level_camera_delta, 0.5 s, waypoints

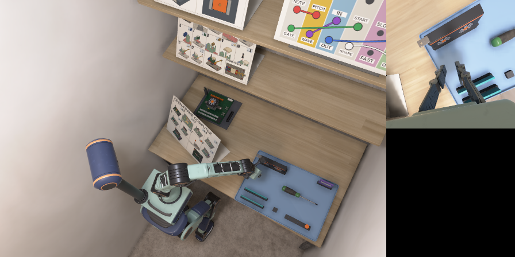R 25 1715 493, 19 97 16, 73 -3 -69, 29. Base. Camera 1800, -18 89 42, 98 19 0

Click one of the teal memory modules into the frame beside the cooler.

R460528530504474501500 B500500500
